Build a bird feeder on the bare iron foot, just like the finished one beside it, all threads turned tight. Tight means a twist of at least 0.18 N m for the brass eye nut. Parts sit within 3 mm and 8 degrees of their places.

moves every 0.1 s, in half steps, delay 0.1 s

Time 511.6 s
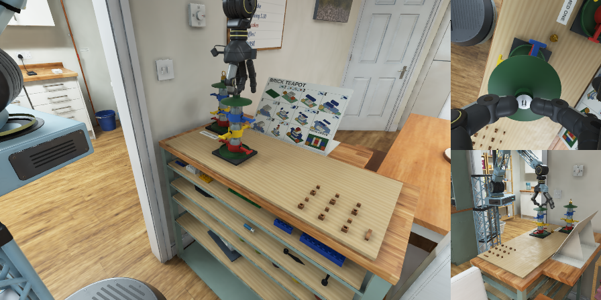C529 R510552453500600498545502589015t500478658i530600673m500516661r470600673e439417391

Rt500498500i500503498m500503500r500503498
Rt500495500i500513493m500507500r500513493
Rt500493500i500515491m500510500r500515491
Ri500514491r500514491
Rt500498500i500512491r500512491
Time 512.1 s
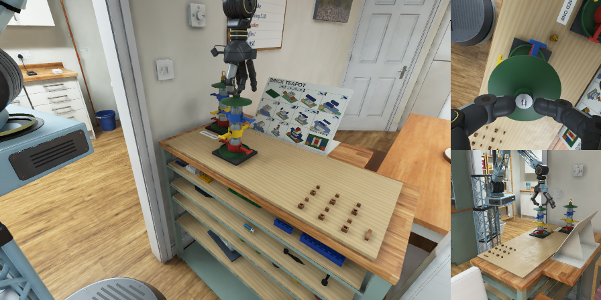C529 R510551453500600498545502589028t500472658i530613666m500524660r470612666e439417391

Ri500509493r500510493
Ri500506495
Ri500503497r500503498
R500498500i500502498
R500494500
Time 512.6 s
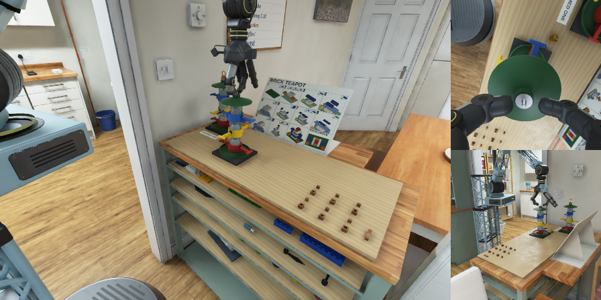C529 R510551453500600498545502589032t500471658i530623658m500527661r470623658e439417391

R500486500
R498478499
R493470502500496500500
R485464505498490499500
R468464511499476497500
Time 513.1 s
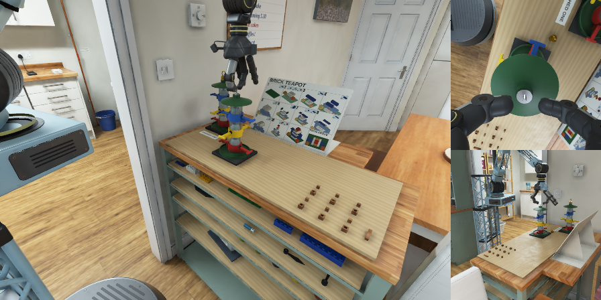C529 R509546454500600498543502590032t500471658i530624657m500527661r470624657e436415390

R447470520499460497500
R430480526499446497500
R419486530499436497500
R417494530499432497500
R421498527501432498500e475484482
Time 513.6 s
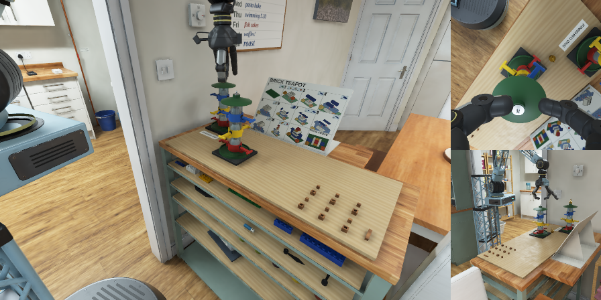C529 R496541459503600498508502600032t500471658i530624657m500527661r470624657e428410387

R435504522500432500500
R451512515500432504500
R461520511497432507500
R468522509496432509500
R474524507494432509500
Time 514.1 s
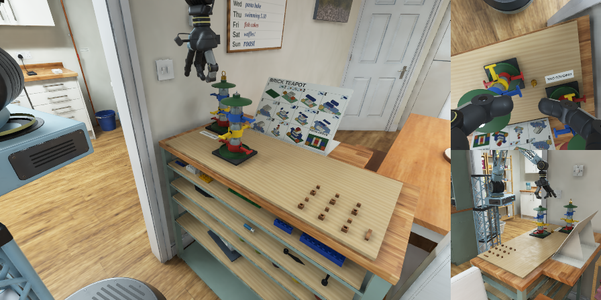C529 R480542464503600500448502586032t500471658i530624657m500527661r470624657e425408384

R476526508495432507500
R478536513494432504500
R483548521494432504500
R494564532494432504500
R505578541495432502500
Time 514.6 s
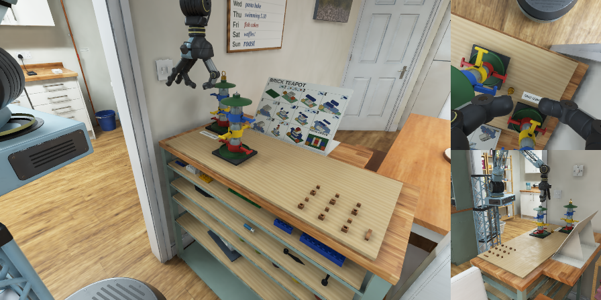C529 R474552467499600494406501534032t500471658i530624657m500527661r470624657e437415389

R509590547496432500500
R511596549496434500500
R515596549496434500500
R520594547496434499500
R528590543497434497500
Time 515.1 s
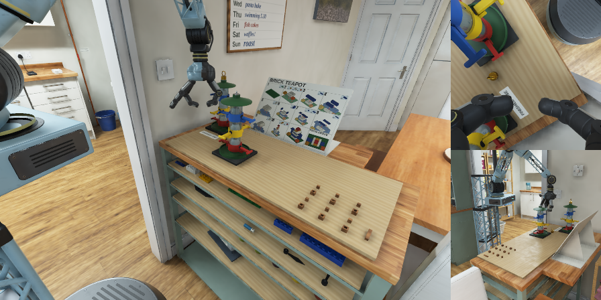C529 R477576479502599490404499474032t500471658i530624657m500527661r470624657e454433403

R536586540495434496500e551576546
R544582530493442495500e547574540
R555576520496460494500
R562564505498484495500
R568550492500508496500
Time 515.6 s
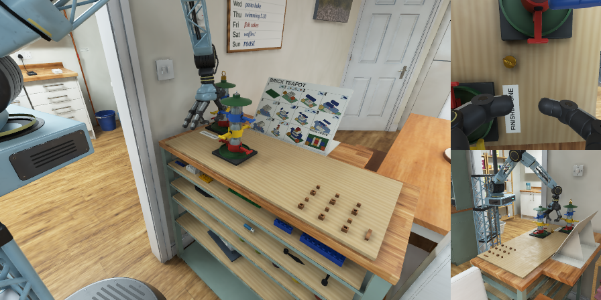C529 R488597487510599488427499432032t500471658i530624657m500527661r470624657e466451413

R562534486500522496500
R545520485501524498500
R524510488501516498500
R513502494
hold
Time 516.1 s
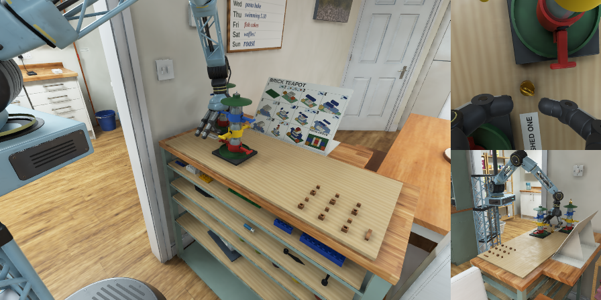C529 R499604484509599486418500443032t500471658i530624657m500527661r470624657e470456413

hold
R498500499
hold
hold
R501504498
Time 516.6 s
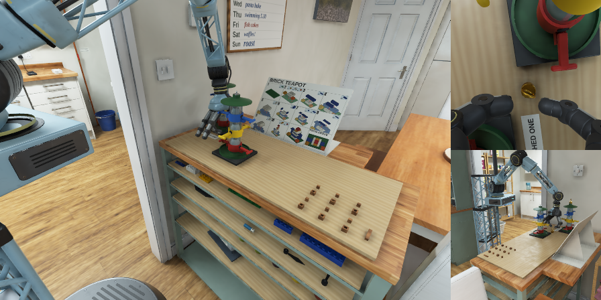C529 R499604484510598486418500443032t500471658i530624657m500527661r470624657e469456413

R501512496
R500520494
R500526494
R498532493
R500534496
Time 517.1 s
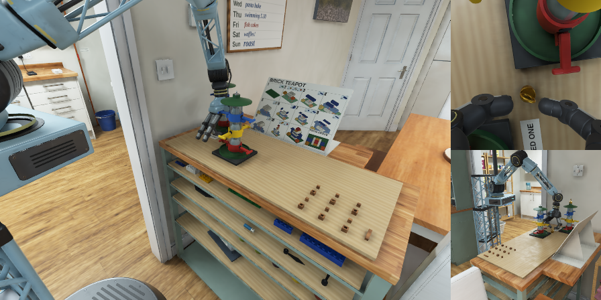C529 R500608483510598486418500443032t500471658i530624657m500527661r470624657e470458414

R499530497
R501522498
R501516498
R500510500
hold
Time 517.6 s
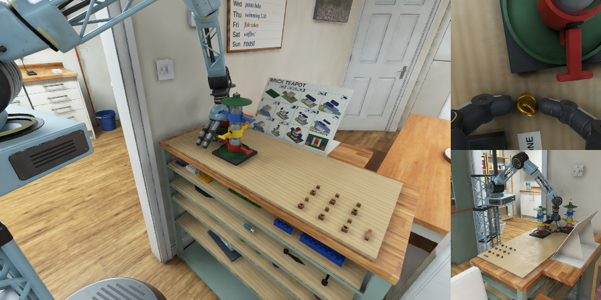C529 R500615482510598486418500443032t500471658i530624657m500527661r470624657e472462416

hold
hold
Rt500504500m500496500
Rt500507500m500492500
Rt500510500m500490500
Rt500500499m500499499
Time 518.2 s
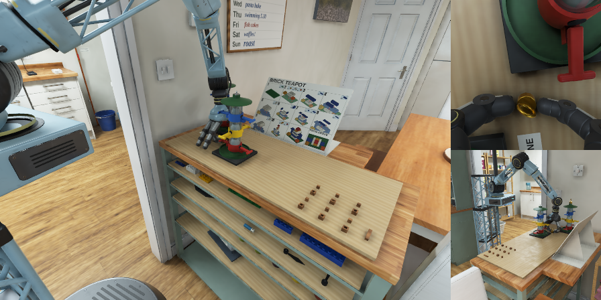C529 R499615483510598486418500443026t500474658i530624657m500523661r470624657e472462416

Rt500503496i500497503m500491494r500497503
Rt500509493i500494505m500481488r500493506
Rt500514492i500493506m500476486r500493506
Ri500492506m500478488r500492506
Rt500515493i500492506m500476487r500492506
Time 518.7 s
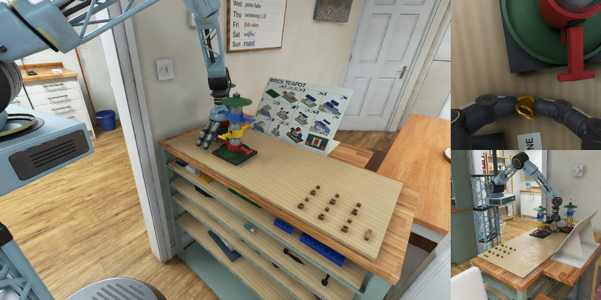C529 R499615483510598486418500443019t500477656i530618662m500519658r470621660e472462416

R500498500i500492506r500492506
R500494500i500492505r500492506
R502488501i500492505r500492506
R500480500499498497500i500492505r500492506
R493470502499492497500i500492505r500492505
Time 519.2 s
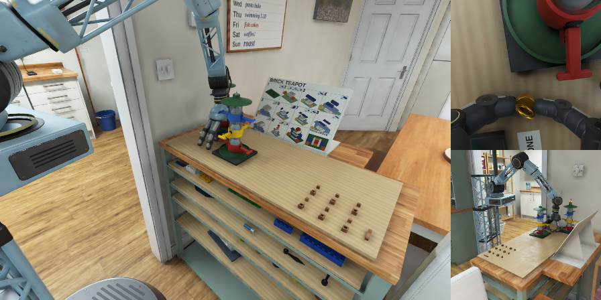C529 R500613483510598486418500443019t500477657i530606670m500519659r470614666e471461416

R483456506495482496500i500492504r500492505
R473442513492468493500r500492505
R464432514491460490500i500496502r500492505
R460424510489460489500i500497501r500492504e456442498
R465416497490470492500
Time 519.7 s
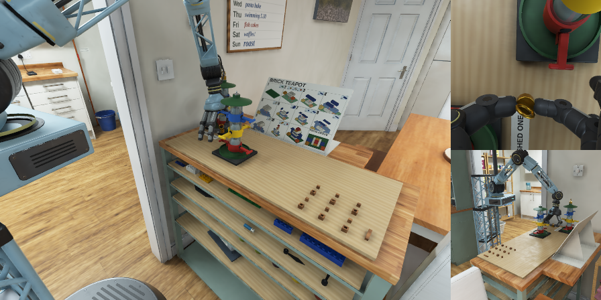C529 R494600485519597484434501425019t500477657i530597675m500519659r470602673e462449416

R474410485
R481404473499504497500r500497501
R487398463500516500500
R491396458499522502500
R494398457501524503500
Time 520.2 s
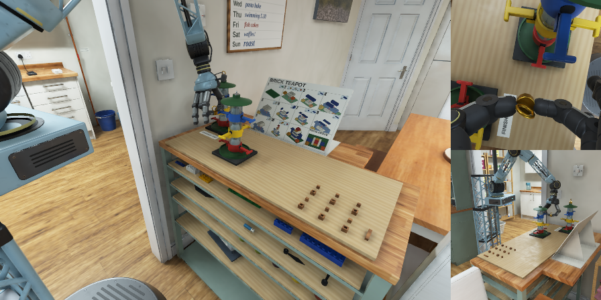C529 R488578480524596482438501421019t500477657i530595676m500519659r470595676e454435408

R496400455501524503500
R500402457500522504500
R515408457502518505500
R536420454504512506500
R556432451504508506500e496480438
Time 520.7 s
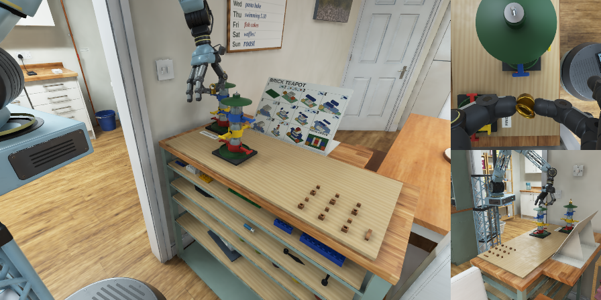C529 R488553469518596480425501434019t500477657i530595676m500519659r470595676e443420393

R574444450506502507500
R579458454506498507500
R570468459506498507500
R551482469505498504500
R533496481
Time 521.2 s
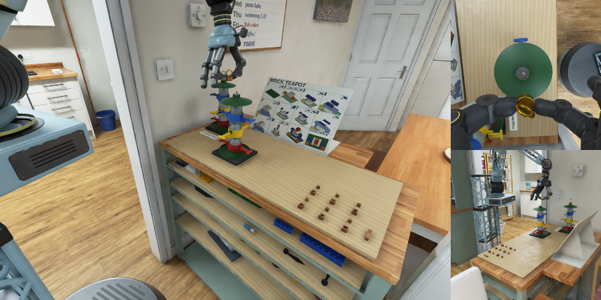C529 R506539456512598486424500435019t500477657i530595676m500519659r470595676e445417378

R517506490
R508510497500500500500
hold
R500502500
hold
